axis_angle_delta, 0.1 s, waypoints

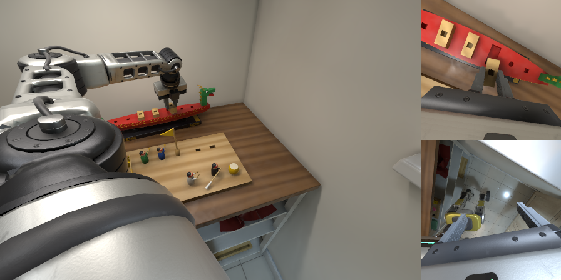R 280 -210 404, 0 0 -100, 30 -95 0, 110. L 347 656 129, 6 37 -93, 99 -12 2, 25. Base. Head 52 42. Camera 92 66 480, 46 59 -66, 78 -62 0

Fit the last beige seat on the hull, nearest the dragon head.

right position: 0.1 0.0 0.0; rotation: -0.16 0.17 -0.97 0.6
left position: 0.5 4.2 -1.4; rotation: 0.29 0.03 -0.96 10.0; gripper: 0.0
base: 0.0 0.0 0.0
head: -0.2 0.0
